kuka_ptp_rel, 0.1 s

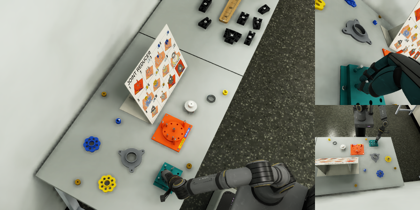R joints -51 31 -19 102 -38 45 102, 485 187 45, 0 0 -100, 77 -64 0, 1, tips 13 33 104, 18 47 105, 3 46 105. Torso joints 534. Base. Camera 342 688 1598, 20 -47 -86, -89 -46 4

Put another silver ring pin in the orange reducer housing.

PTP_REL {A1 0.15, A2 -1.88, A3 0.09, A4 -0.39, A5 0.42, A6 1.76, A7 -1.64}
GRIP(0.0)
